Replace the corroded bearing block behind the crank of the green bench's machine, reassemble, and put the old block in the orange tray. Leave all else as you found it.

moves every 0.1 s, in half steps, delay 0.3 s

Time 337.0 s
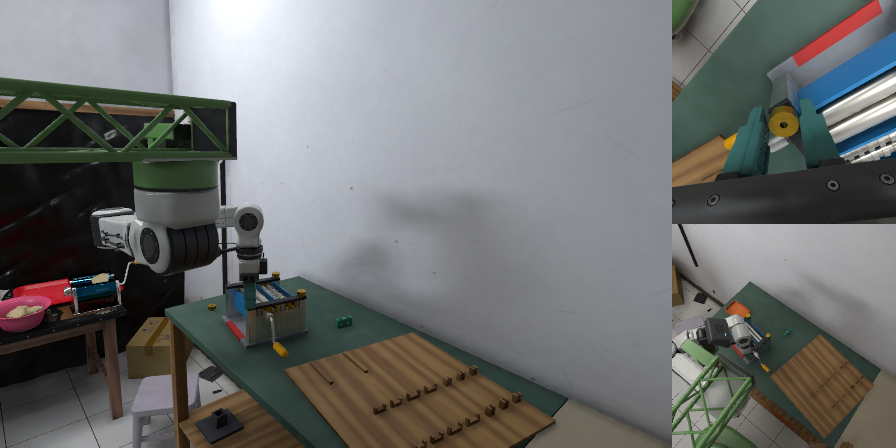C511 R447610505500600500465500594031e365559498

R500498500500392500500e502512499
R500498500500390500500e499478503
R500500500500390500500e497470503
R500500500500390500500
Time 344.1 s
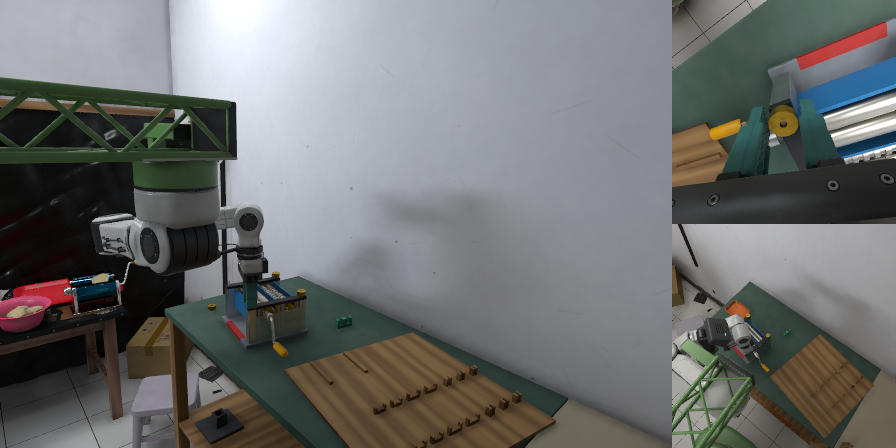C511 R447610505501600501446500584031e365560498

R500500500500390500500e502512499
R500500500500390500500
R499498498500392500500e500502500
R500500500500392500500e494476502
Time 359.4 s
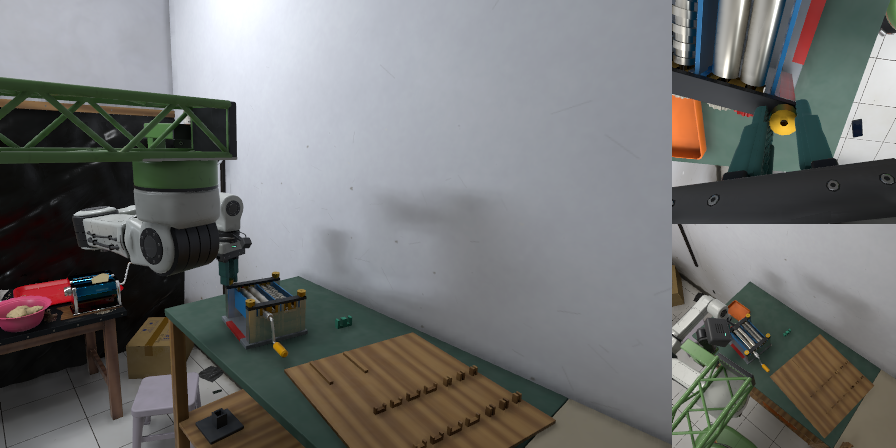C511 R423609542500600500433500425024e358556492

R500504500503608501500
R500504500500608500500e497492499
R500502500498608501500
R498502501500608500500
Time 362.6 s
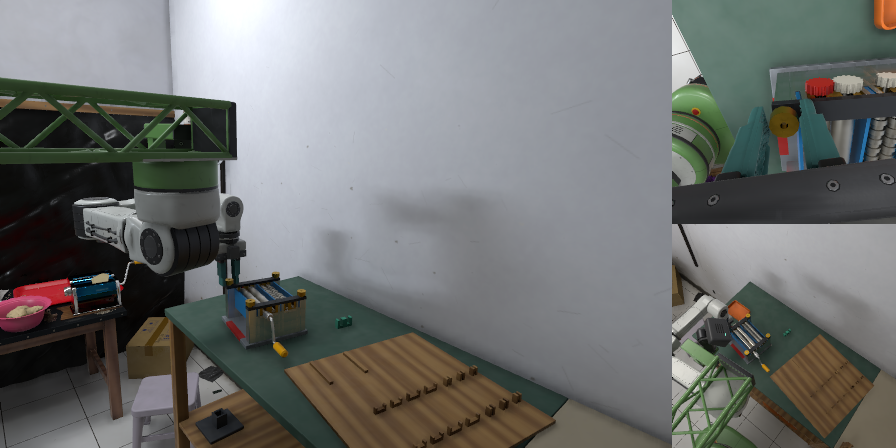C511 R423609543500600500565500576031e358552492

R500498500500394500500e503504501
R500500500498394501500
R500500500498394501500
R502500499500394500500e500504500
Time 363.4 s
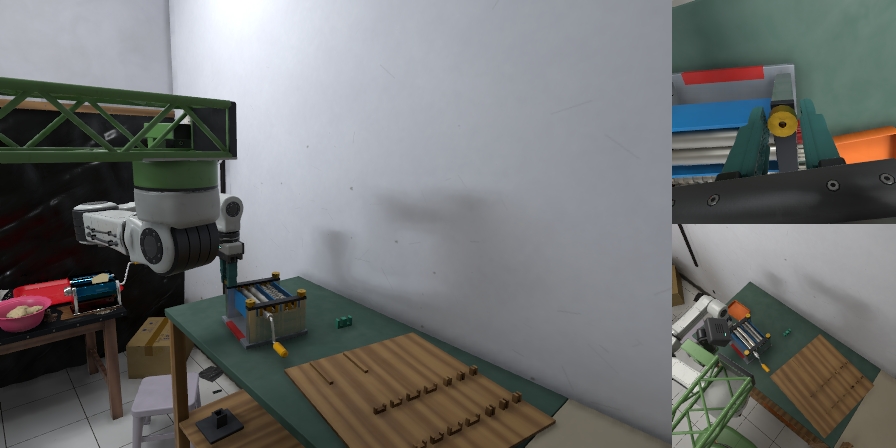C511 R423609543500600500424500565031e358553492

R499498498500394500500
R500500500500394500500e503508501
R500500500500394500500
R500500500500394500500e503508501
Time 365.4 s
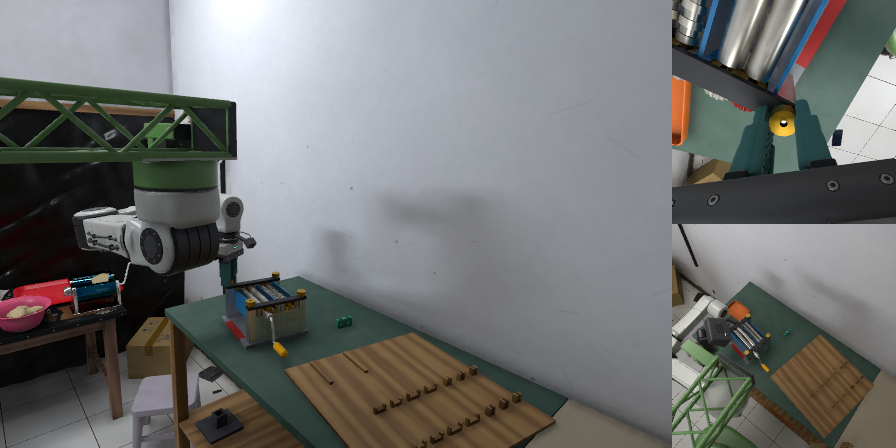C511 R423609542500600500462500407023e358557492

R500498500500606500500e501488502
R500498500500606500500
R500498500500608500500e497492499
R500498500500608500500
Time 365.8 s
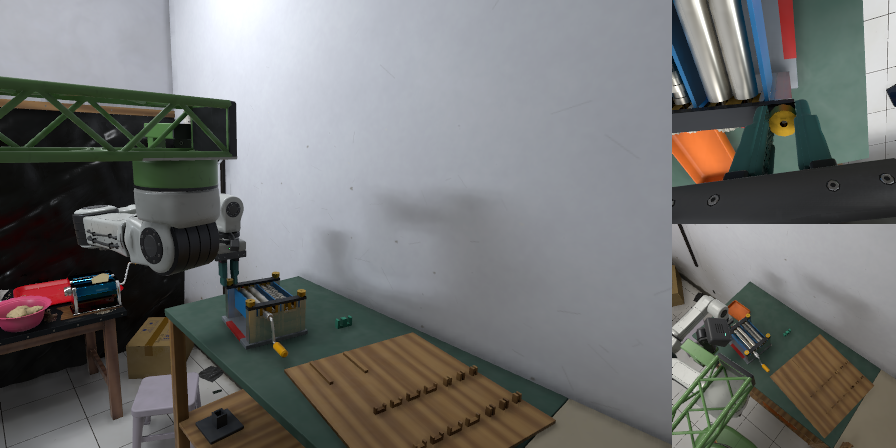C511 R423610543500600500410500457023e358555492

R500498500500606500500e495490498
R500498500502606499500
R498498501500606500500e497490499
R498498501500606500500
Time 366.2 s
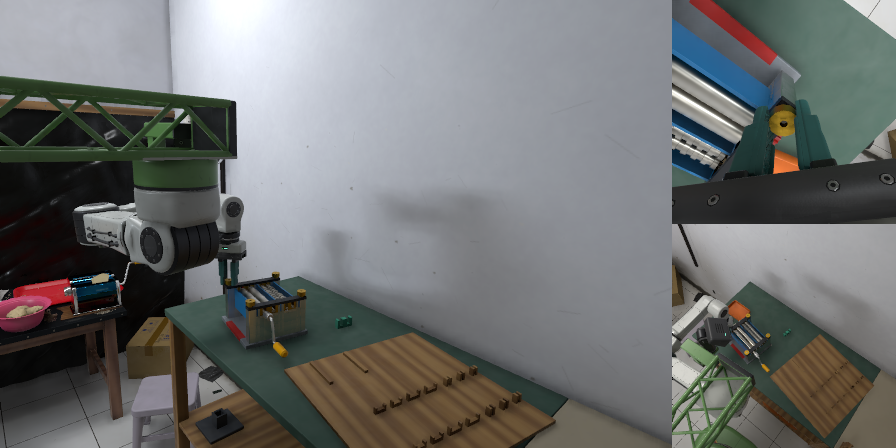C511 R423610543500600500406500534023e358553492

R498498501500606500500
R498498501500608500500e500494500
R498498501500608500500
R498498501500606500500e497490499
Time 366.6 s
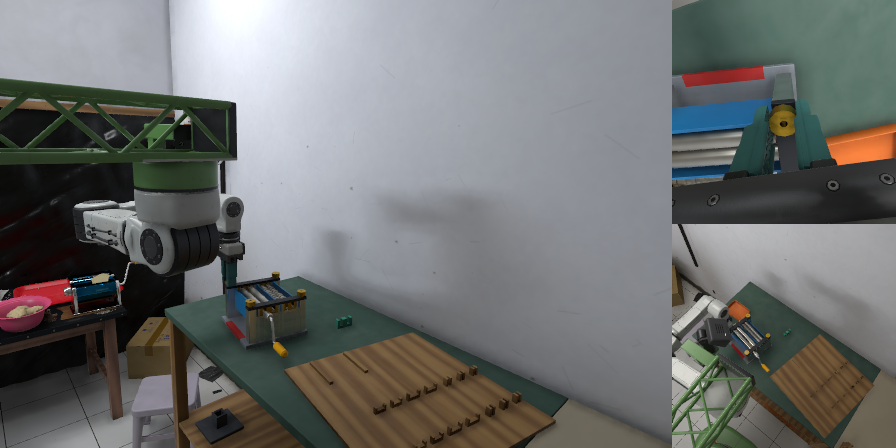C511 R423610543500600500457500590023e358553492

R498498501500606500500
R498498501500606500500
R498498501500606500500e500496500
R499498503500606500500
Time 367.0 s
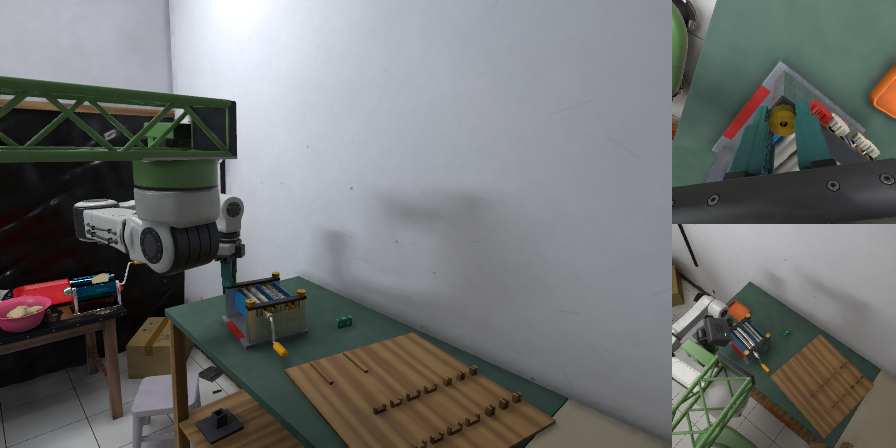C511 R423610542500600500534500594023e358551492

R499498503500606500500e497492499
R499498503500606500500
R499498503500608500500e497492499
R499498503499600498500
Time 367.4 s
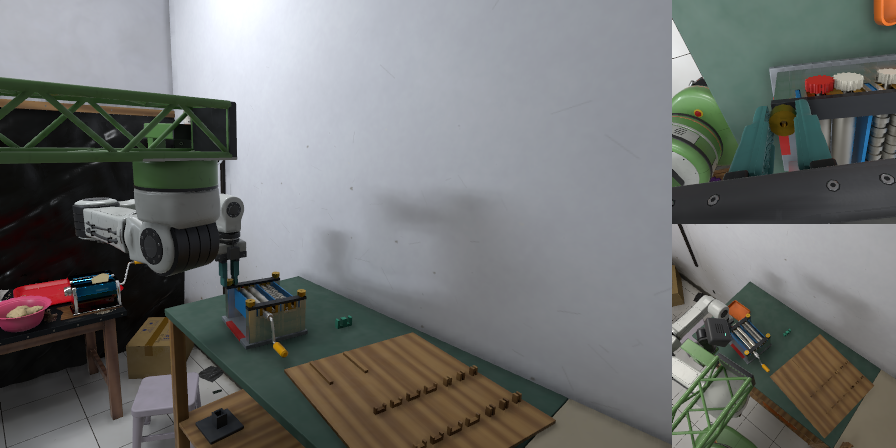C511 R423610542500600500590501543023e358551492

R499498503499562498500
R499498503502524499500
hold
hold
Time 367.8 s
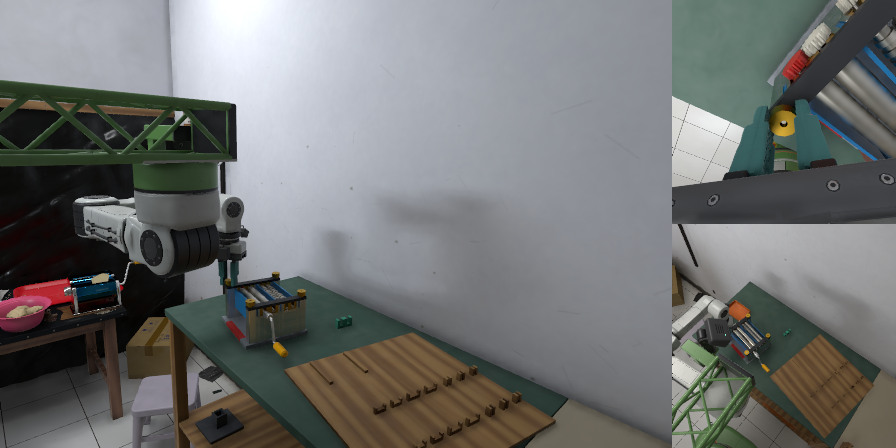C511 R423610542500600499596500472023e358550492

R499498503500498500510
R499498503500498500508
hold
hold
hold
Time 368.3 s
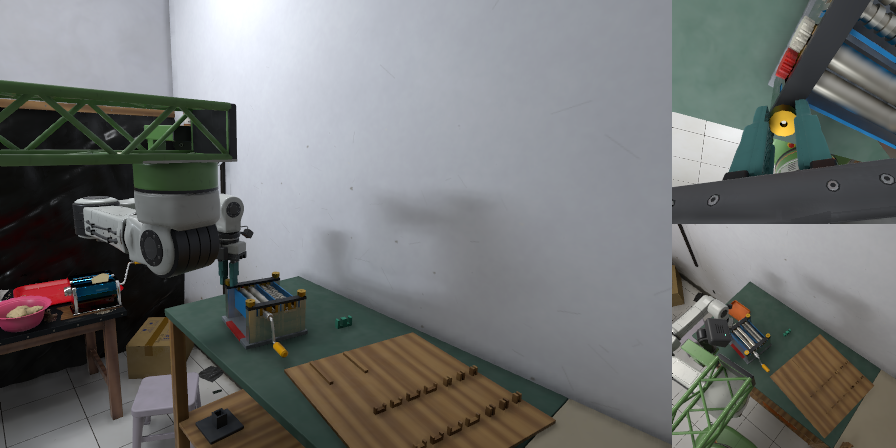C511 R423610542500600499594500467023e358550492

hold
R502500499502492499500
R502500499500456500500e500498500
R500498500500416500500
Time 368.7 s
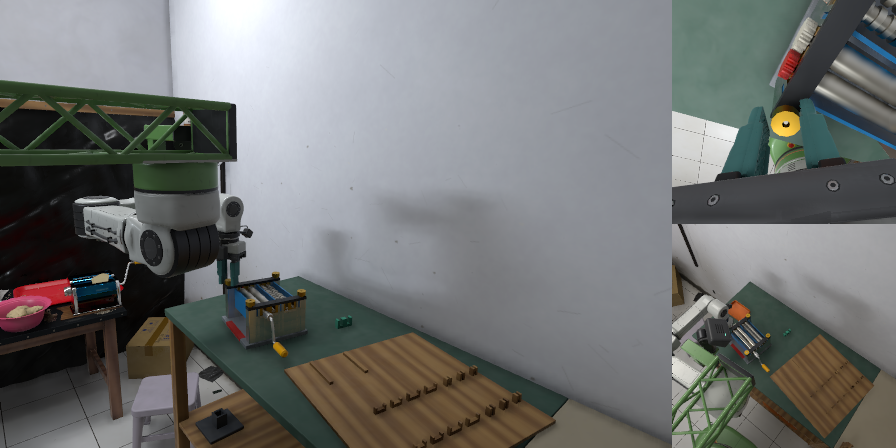C511 R423609543500600499595500468031e358550492

R500500500500394500500e500498500
R499500498500390500500
R500498500500390500500
R500498500500392500500e503504501
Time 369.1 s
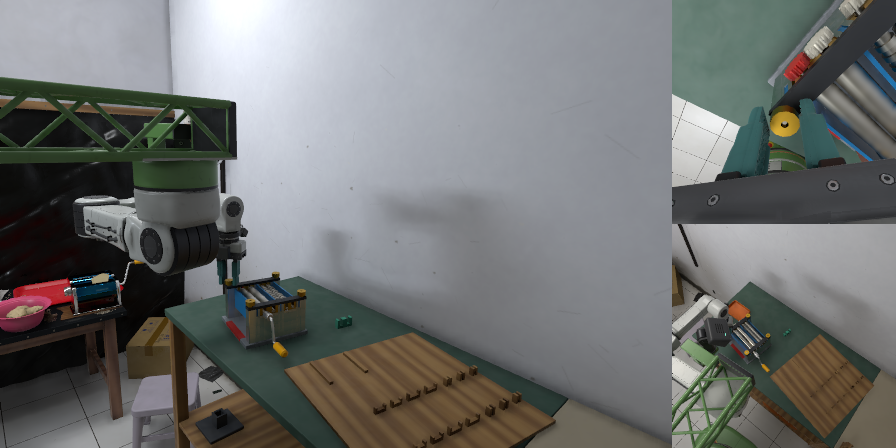C511 R423609543500600500600500509031e358550492

R500500500500392500500
R500500500500390500500e500500500
R500500500500390500500
R500498500500390500500
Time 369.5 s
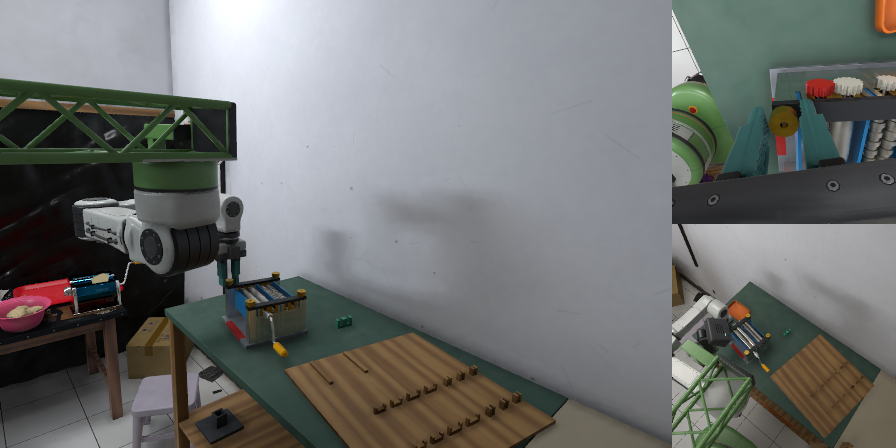C511 R423609543500600500563500578031e358551492

R500498500500392500500e500504500
R499500498500392500500
R499500498500390500500e503502501
R500500500500390500500
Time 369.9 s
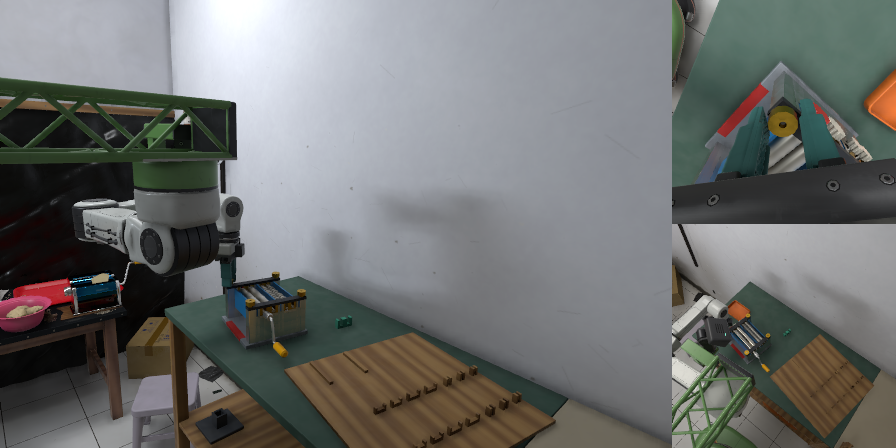C511 R423609543500600500487500599031e358552492

R500500500500390500500e500504500
R500500500499390498500
R500498500499392498500e500502500
R500498500500392500500
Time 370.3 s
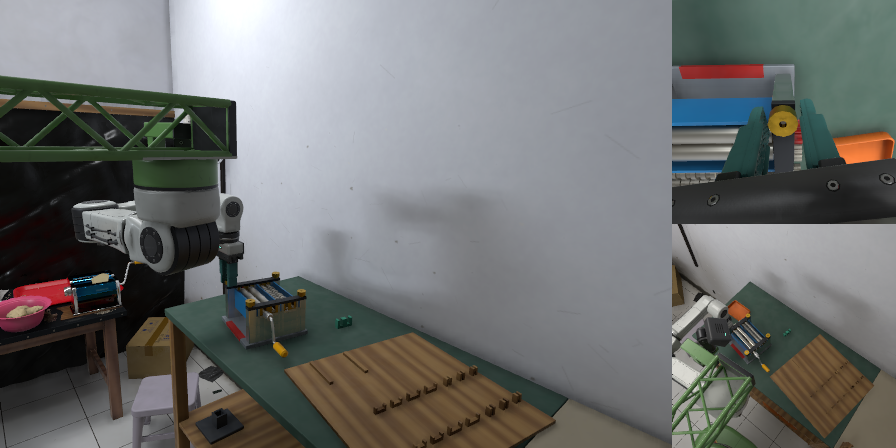C511 R423610543500600501420500559031e358553492

R500498500498390501500
R500500500500390500500
R500500500500390500500e503506501
R502500499500392500500
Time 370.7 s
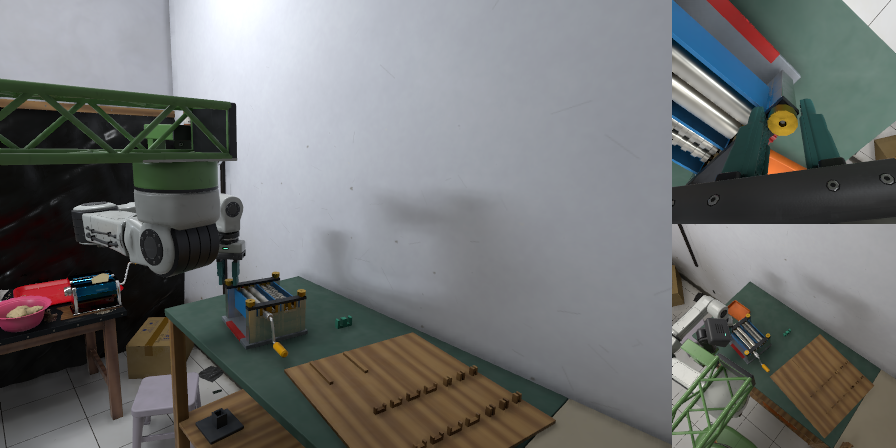C511 R423609543500600501401500483031e358555492

R500500500500392500500e503506501
R499500498500390500500
R499498498500390500500e499510498
R500500500500398500500
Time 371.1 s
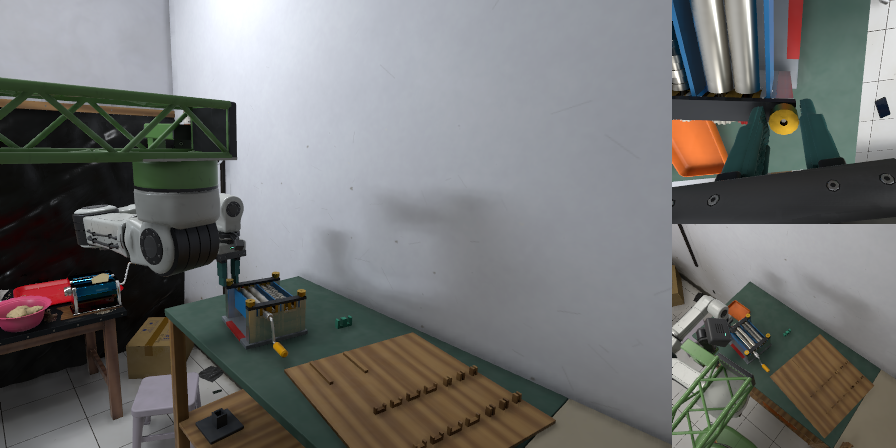C511 R423609543500600500444500417031e359556492

R500500500500436500500
R502500499500476500500
R500498500
R500498500500500500469
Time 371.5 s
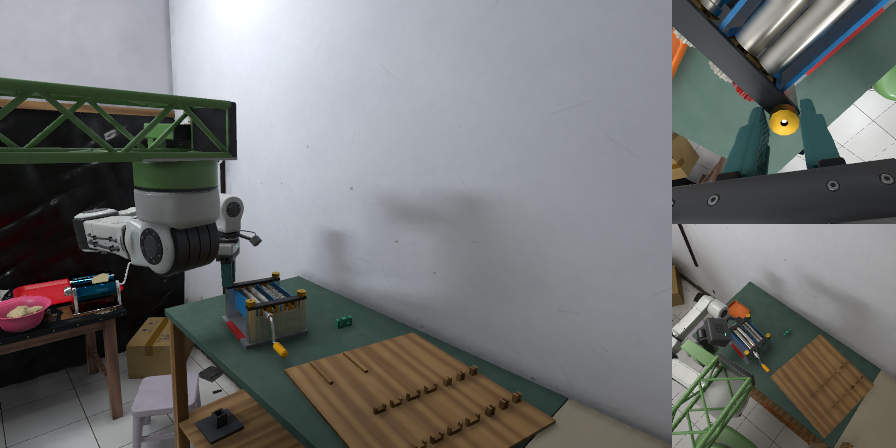C511 R423609543500600500515500401031e359559492

hold
hold
hold
hold
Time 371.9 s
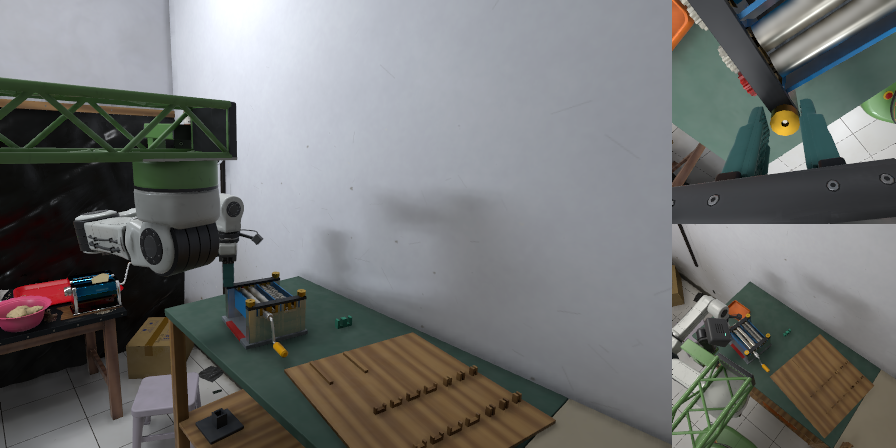C511 R423609543500600500520500402031e359559492

hold
R500500500500508500500e497494499
R500500500500546500500e495488498
R500500500500586500500
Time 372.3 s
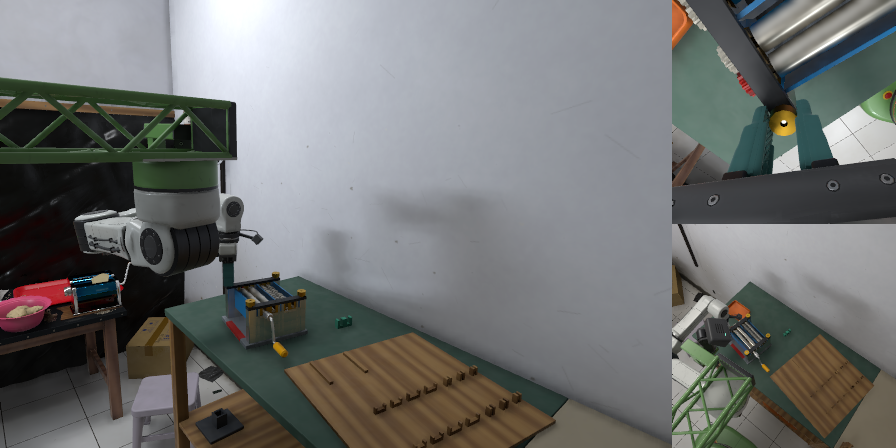C511 R423609542500600500520500402025e359559492

R501500502500604500500
R500500500500608500500e497492499
R500500500502610499500
R500500500500610500500e497490499
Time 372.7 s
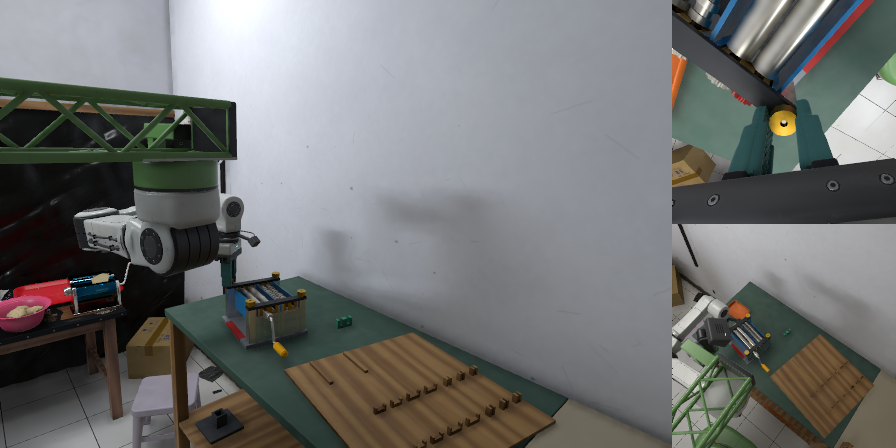C511 R423609542499600500468500405025e359557492

R500500500500610500500
R500500500500610500500e497490499
R500500500500608500500
R500500500500608500500e497492499
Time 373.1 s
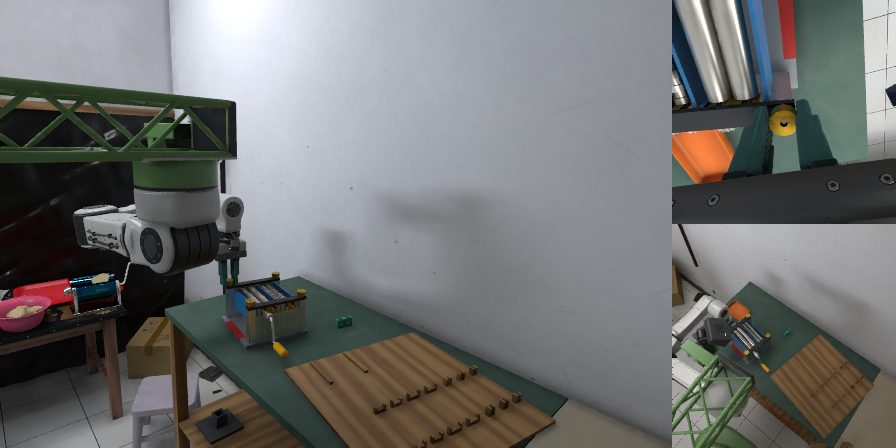C511 R423609542500600500410500457025e358555492

R500500500500610500500
R500500500500610500500e497492499
R498500501500610500500
R498500501500610500500e500494500
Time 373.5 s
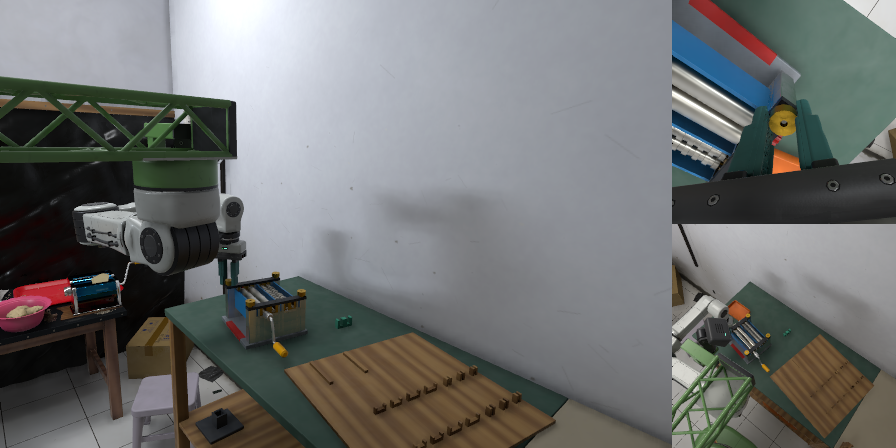C511 R423609542500600500406500535025e358554492

R498498501500608500500
R500498500500608500500e497492499
R498498501500610500500
R498498501500610500500e497492499
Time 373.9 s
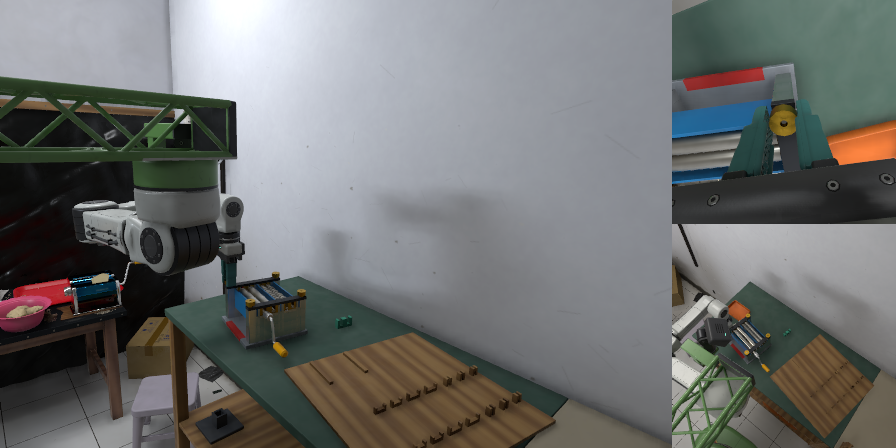C511 R423609542500600500461500592025e358552492

R498498501500608500500
R498498501500608500500e500494500
R498498501500610500500
R498498501500610500500e500496500
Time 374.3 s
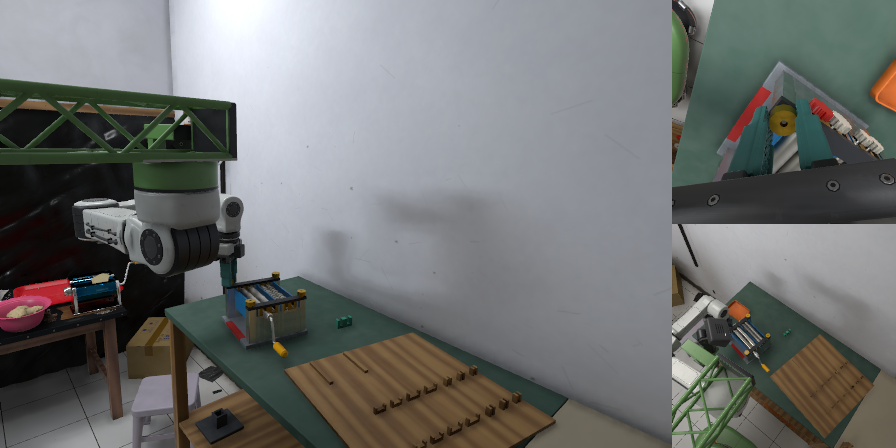C511 R423610542500600500539500592025e358551492

R498498501500610500500
R498498501500610500500e497492499
R499498503500610500500
R499498503500602500510e497494499
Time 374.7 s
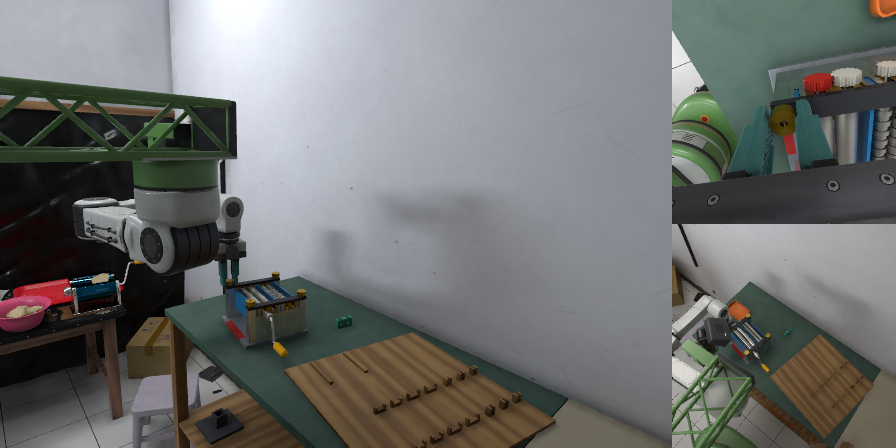C511 R423610542500600499594500535025e358551492

R499498503502564499506
R499498503502524499500
hold
hold
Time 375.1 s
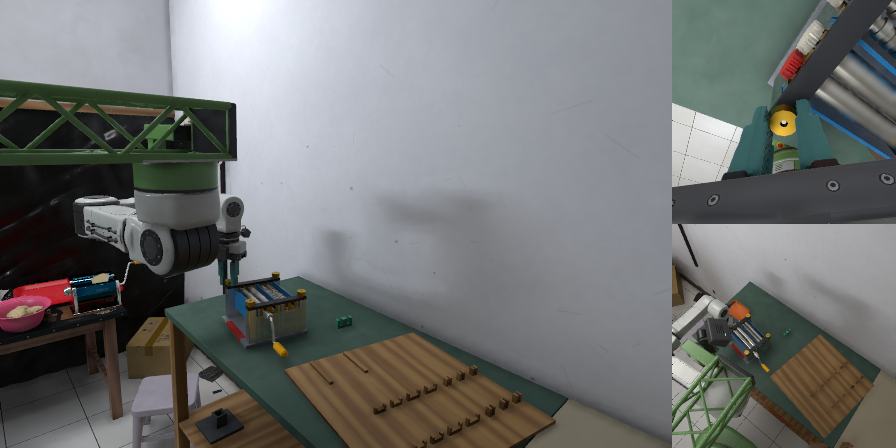C511 R423610542500600500595500469026e358549492

hold
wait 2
R501500497500454500500
R501500497500410500500e500500500
R500500500500392500500
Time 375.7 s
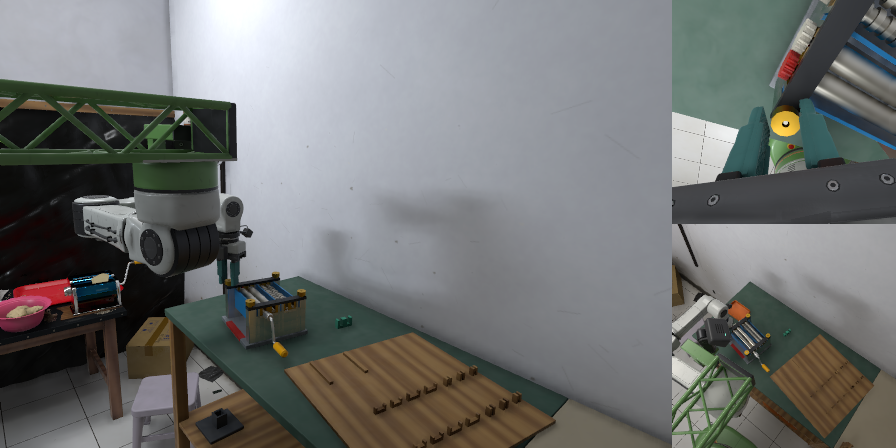C511 R423609543500600500595500468031e358550492

R500498500498392501500
R500498500500392500500e500502500
R500500500500390500500
R500500500500390500500e497502497
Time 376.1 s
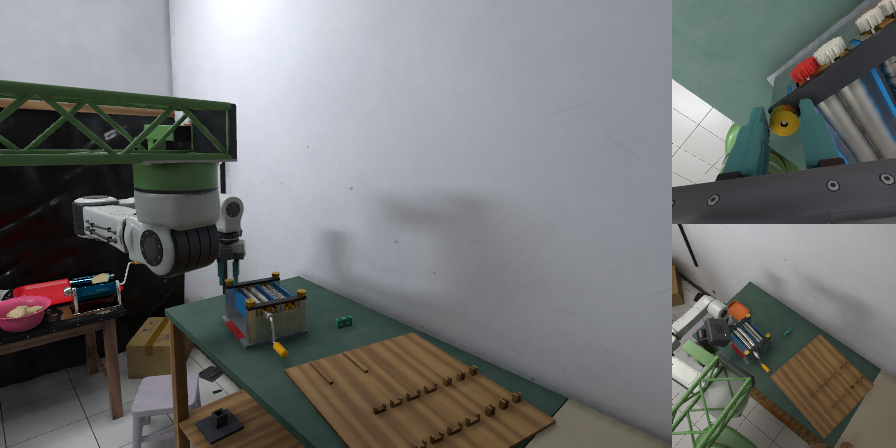C511 R423609543500600500596500529031e358551492

R500500500500390500500
R500498500500392500500
R500500500500392500500e500502500
R500500500500390500500
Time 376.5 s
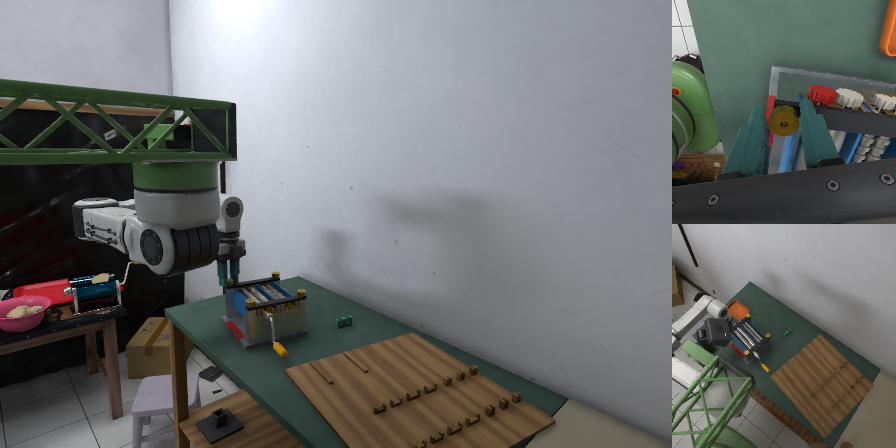C511 R423609543500600500546500589031e358551492

R500500500500390500500e500502500
R500500500500390500500
R500498500500392500500e500504500
R500498500500392500500
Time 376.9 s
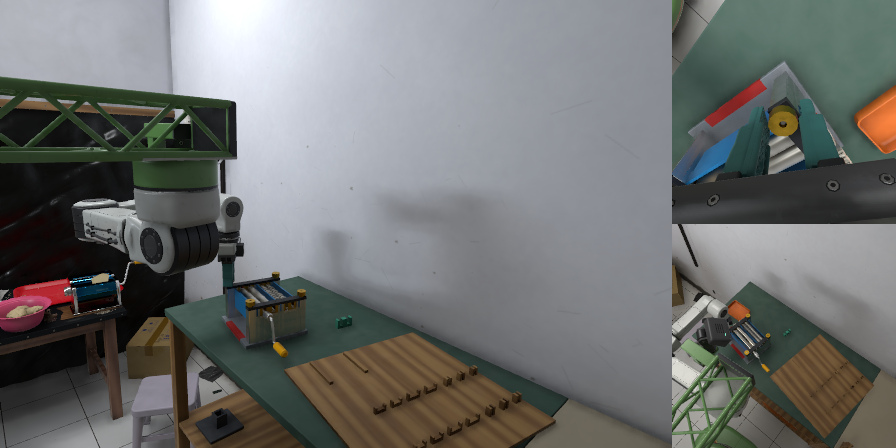C511 R423610543500600500468500595031e358552492

R500498500500390500500e500504500
R502500499499390498500
R499500498499390498500e499506498
R499500498500390500500
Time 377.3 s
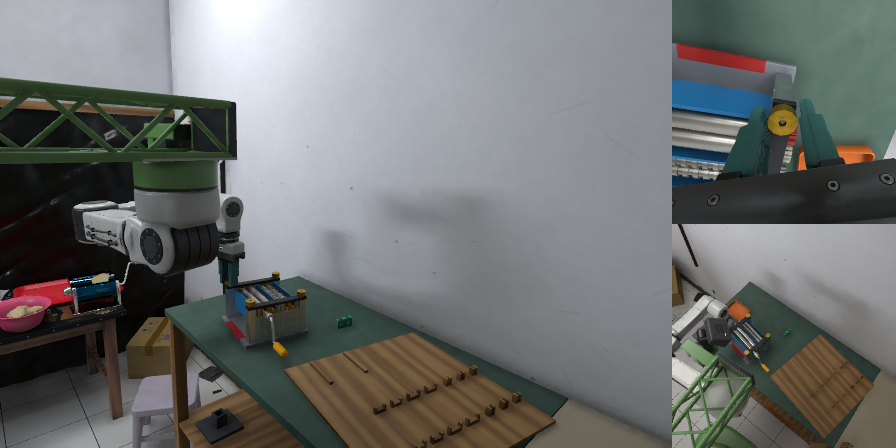C511 R423609543500600501409500542031e358553492

R500498500498392501500e503504503
R500500500500392500500
R500500500500390500500e500504500
R500500500500390500500
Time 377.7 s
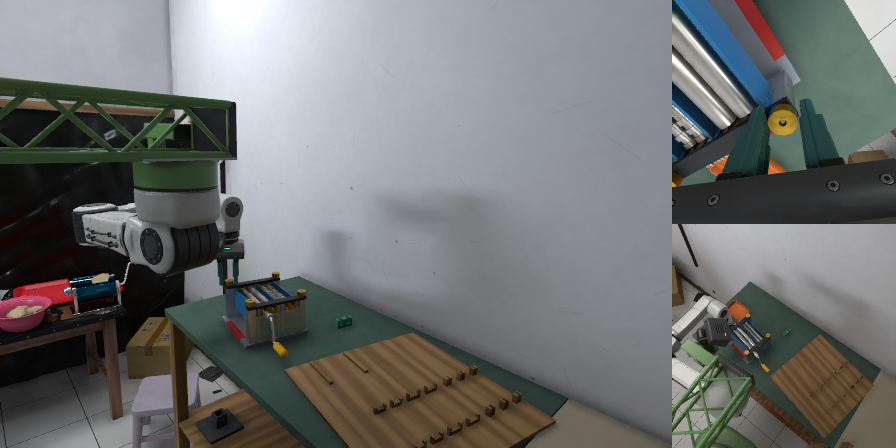C511 R423609542500600501407500464031e358555492

R500498500500392500500
R500500500500392500500e499510498
R500500500500398500500
R500500500500434500500
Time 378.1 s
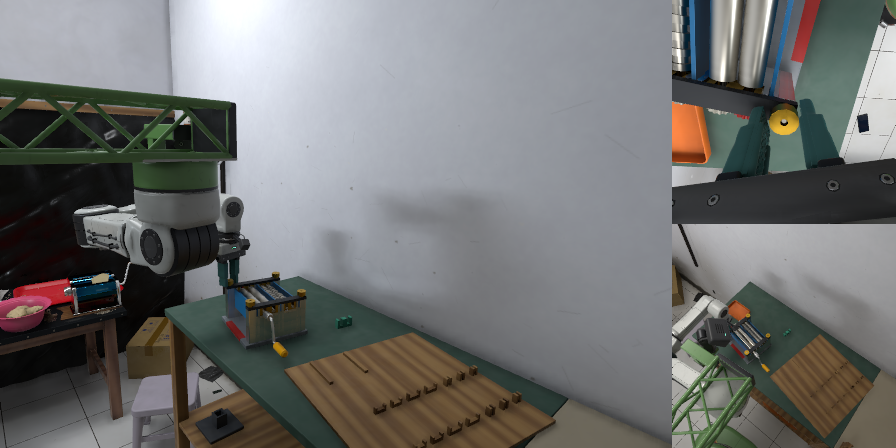C511 R423609543500600500462500408031e359557492

hold
hold
R500498500500500500469
hold
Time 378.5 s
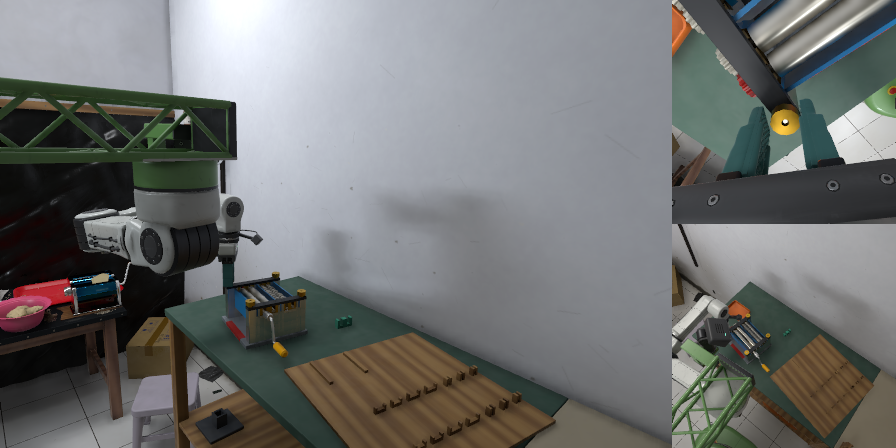C511 R423610543500600500519500402031e359558492

hold
R501500497
R500500500
hold
R500500500500508500500
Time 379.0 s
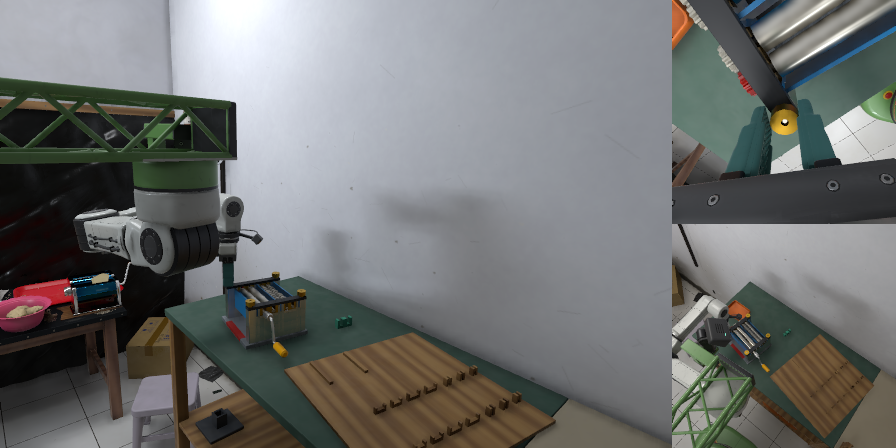C511 R423609542500600500520500402025e359558492

R500500500500544500500e497494499
R501500502500586500500
R501500502500606500500e498486501
R500500500500608500500
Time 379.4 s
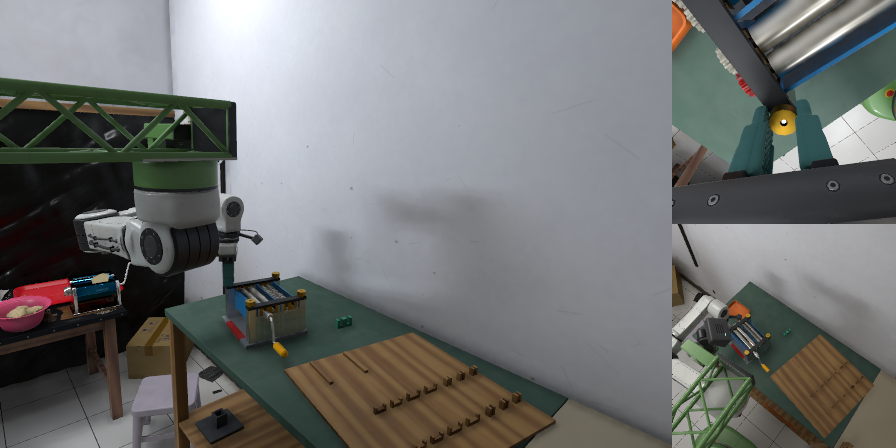C511 R423609542500600500506500400025e359558492

R500500500500608500500
R500500500500610500500e497490499
R500500500500610500500
R500500500500610500500
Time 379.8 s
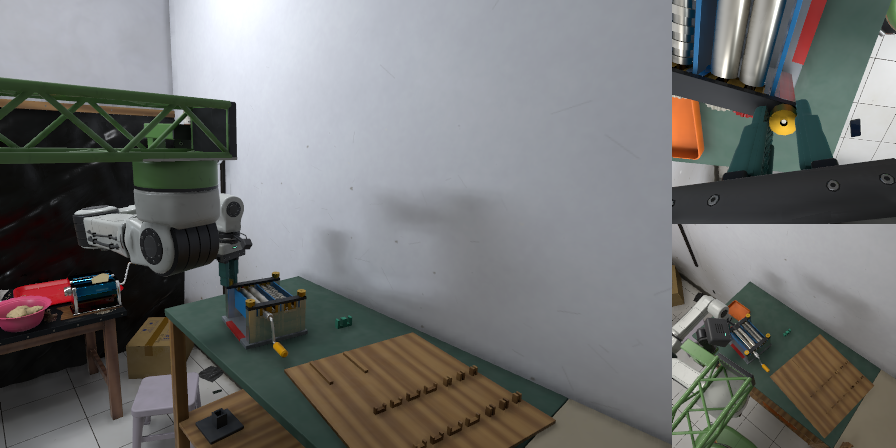C511 R423609542499600500434500425025e358556492

R500500500500610500500e497492499
R500500500500608500500
R500500500500608500500e497492499
R500500500499610498500
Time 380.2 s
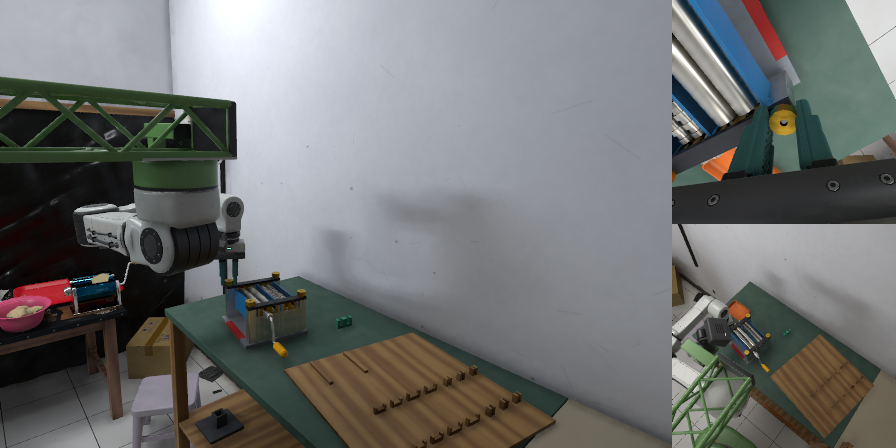C511 R423609543500600500400500496025e358554492

R500500500499610498500e500492500
R498500501500610500500
R498500501502610499500
R498498501502608499500e497496497
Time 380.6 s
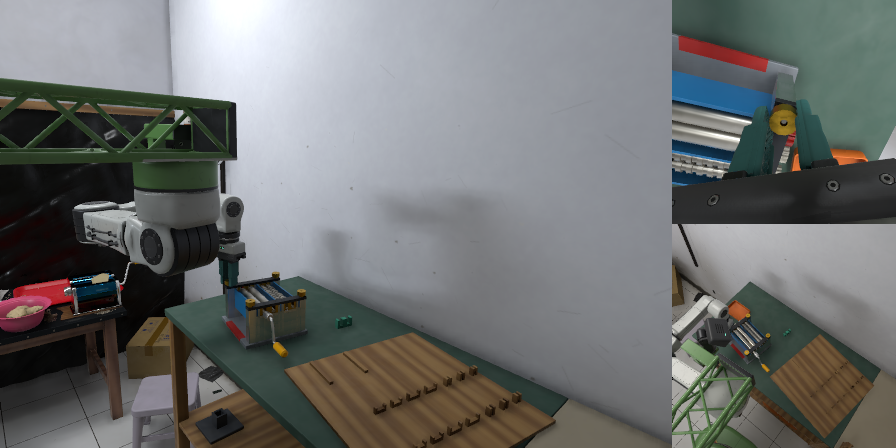C511 R423609542500600500428500569024e358553492

R498498501500608500500
R498498501500610500500e501490502
R498498501500610500500
R498498501500610500500
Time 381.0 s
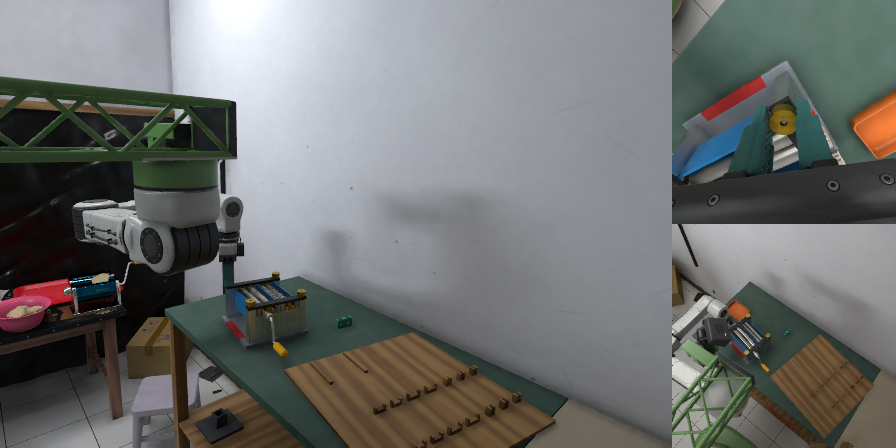C511 R423609542501600500500500600024e358552492

R500498500502610499500e500492500
R500498500502610499500
R500498500502610499500
R500498500500604500500e500496500
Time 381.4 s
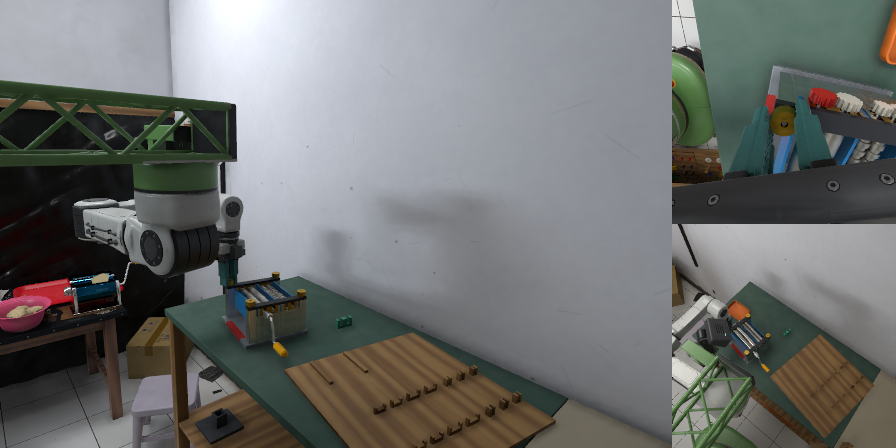C511 R423609543500600499572500570023e358551492

R499498498500568500500
R499500498500528500500
R499500498
hold
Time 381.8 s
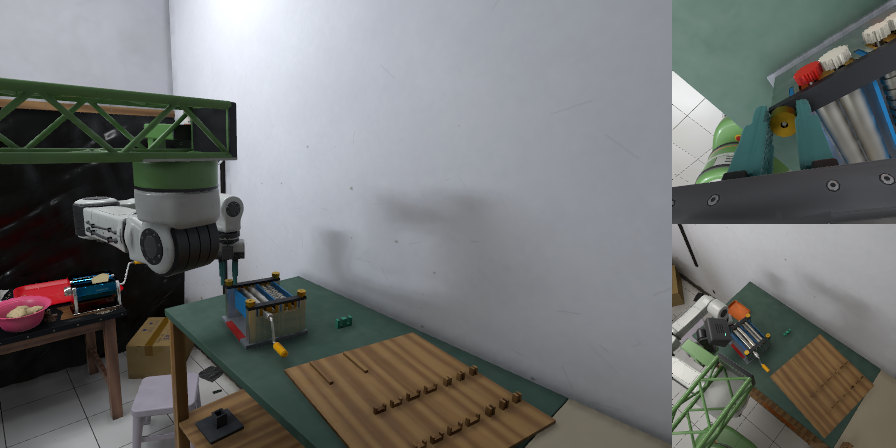C511 R423609543500600500599500511025e358550492

R499500498500510500500
R499500498500548500500
R499500498500580500500e500496500
R500500500500562500500
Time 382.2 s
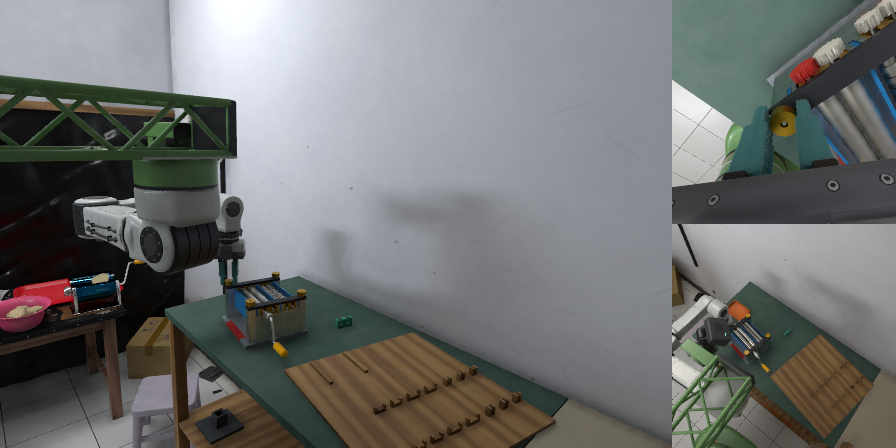C511 R423609543500600500600500506025e358550492

hold
R498500501500504500500
hold
hold
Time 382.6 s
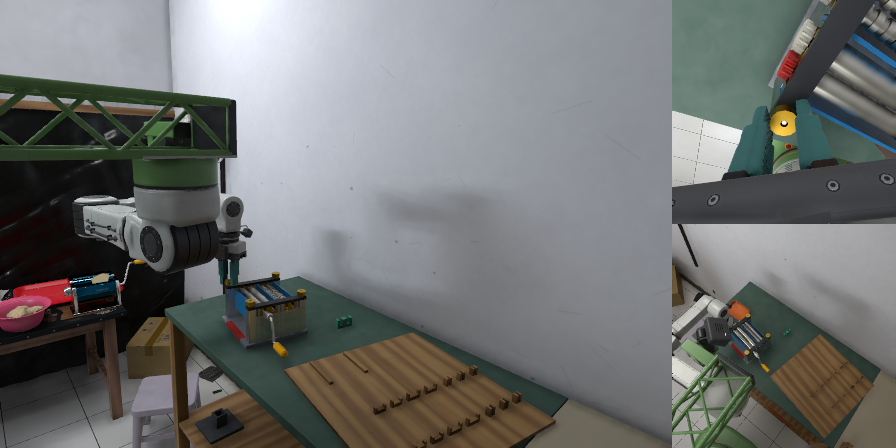C511 R423609543500600500595500468024e358550492

R499500498500500500510
R499500498500500500509
hold
hold
R500496500
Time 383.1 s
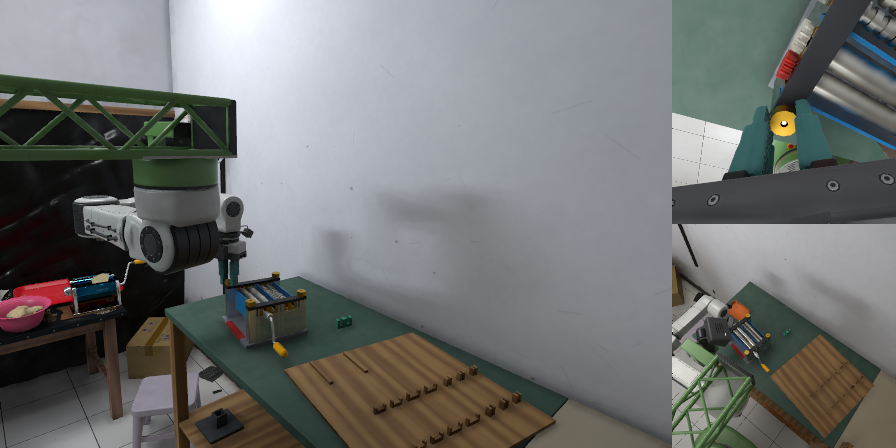C511 R423609543500600500594500467024e358550492

R503478501500498500500
R503462501500496500500
R502470499e499498504
Re503526501
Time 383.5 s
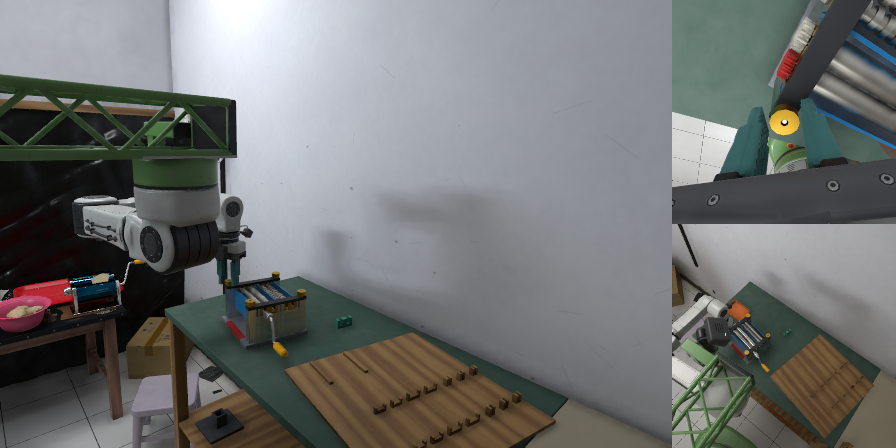C511 R423608543500600500595500468033e358549492

Re505538502
R515496499500488500496e512532511
R548490498500462500500e530512532
R575486497501440502500
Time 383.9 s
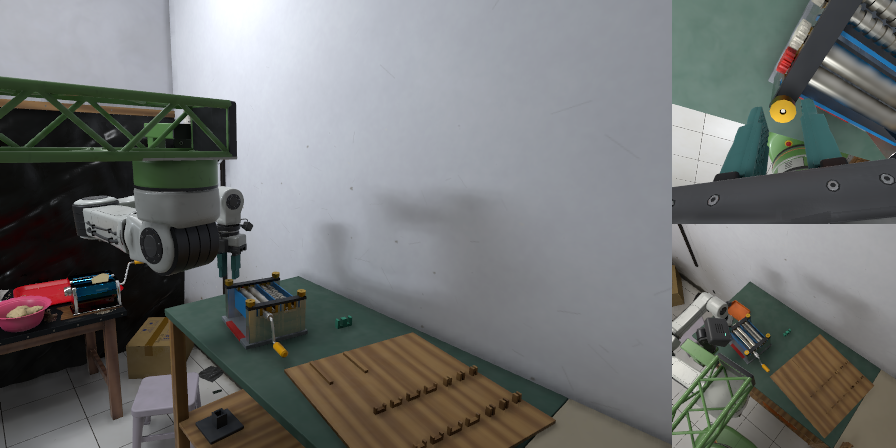C511 R424604543500600500595500469033e358552492

R588490497501430502500
R590498497500428500500e563522552
R592502496499426498500e568540549
R592502496500426500500
